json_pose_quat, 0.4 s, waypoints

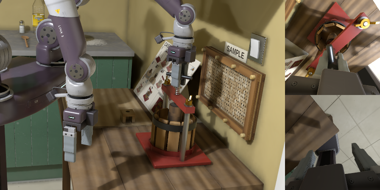R 311 -159 142, 0 0 -100, 0 -100 0, 94. L 504 210 255, 0 0 -100, -45 -89 0, 24. Base. Camera 688 -1013 624, -23 92 -33, 96 26 7
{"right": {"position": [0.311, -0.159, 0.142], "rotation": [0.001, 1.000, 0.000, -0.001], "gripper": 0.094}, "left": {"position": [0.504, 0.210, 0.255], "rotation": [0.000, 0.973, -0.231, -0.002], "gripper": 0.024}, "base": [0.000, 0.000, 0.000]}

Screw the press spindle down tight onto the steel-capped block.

{"right": {"position": [0.312, -0.159, 0.142]}, "left": {"position": [0.505, 0.209, 0.255], "rotation": [0.000, 0.973, -0.232, -0.003], "gripper": 0.056}}
